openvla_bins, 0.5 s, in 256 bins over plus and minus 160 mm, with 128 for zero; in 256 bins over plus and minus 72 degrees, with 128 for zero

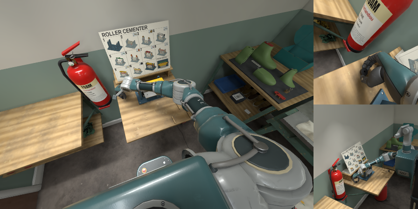R -258 -58 797, 0 50 86, -82 -50 29, 22, tips 15 29 124, 24 65 125, 6 65 125, -10 40 61, -21 40 55. Base. Head -19 59. Camera 690, 0 -51 -86

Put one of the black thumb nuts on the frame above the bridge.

163 87 61 128 128 128 18 128 128 128 128 128 128 128 128 128 128 129 126 128 128 127 128 128 128 128 128
